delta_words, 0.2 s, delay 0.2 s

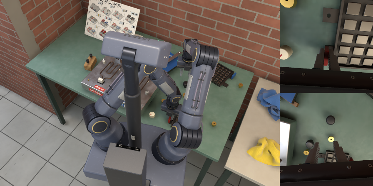R 252 1109 1003, 0 100 0, 99 0 -14, 34. L 160 1247 790, 0 100 0, 92 0 -40, 10. Base. Camera 2096, -1 79 61, 100 1 0

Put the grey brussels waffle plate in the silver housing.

L left 25 up 59 away 23 cw 13 close 9 B500500500
